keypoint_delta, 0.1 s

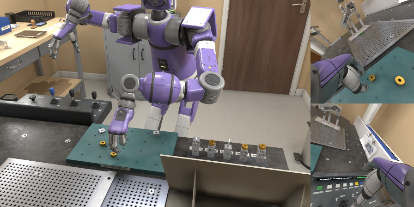R -409 422 1243, 0 100 0, -73 0 -68, 96, tips 15 -12 123, 21 106 124, 4 106 125, -13 107 122. L -140 627 823, 0 100 0, 30 0 96, 28, tips 15 -25 125, 23 -68 126, 7 -68 126, -10 -40 66. Camera 695, -1 48 87, 100 1 0

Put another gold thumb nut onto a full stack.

R500500500500500500500500500 L483510500498500495500500504t500500500i500500500m500500500r500500500
